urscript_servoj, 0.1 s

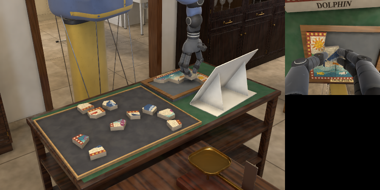R joints 100 29 -125 99 -59 4 -92, 770 -174 74, 0 0 -100, -35 -94 0, 25, tips 0 -24 177, 15 22 178, -15 24 178. Torso joints 777. Camera 1422 -1536 710, -51 73 -46, 82 57 -2
servoj([1.7527, 0.5128, -2.1889, 1.7239, -1.0288, 0.0776, -1.6050])
rq_move(214)
set_thumb([0.000, -0.024, 0.177])
set_index([0.015, 0.022, 0.178])
set_middle([-0.015, 0.024, 0.178])
set_torso([0.777])

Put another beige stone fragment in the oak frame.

servoj([1.7491, 0.5117, -2.1892, 1.7226, -1.0270, 0.0749, -1.6047])
rq_move(239)
set_thumb([0.000, -0.011, 0.172])
set_index([0.015, 0.012, 0.175])
set_middle([-0.015, 0.013, 0.175])
